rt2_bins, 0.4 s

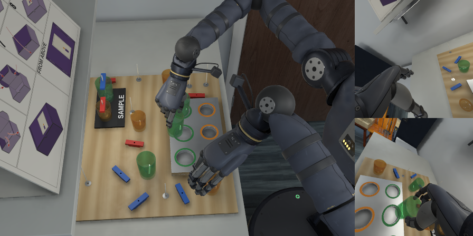R 453 -392 134, 0 -1 -100, 82 57 0, 32, tips 15 16 124, 15 81 126, 6 45 63, -10 42 56, -22 42 51. L 504 -84 344, 0 0 -100, -100 0 0, 96, tips 15 12 123, 21 -106 124, 4 -106 125, -13 -107 122, -28 -104 102. Camera 771 259 1140, -26 -52 -81, -89 45 0

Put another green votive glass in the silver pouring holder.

0 111 133 122 128 128 128 210 128 128 128 128 128 128 128 128 128 127 129 127 128 128 128 128 128 128 128 128 128 0 128 128 128 128 128 128 128 128 128 128 128 128 128 128 128
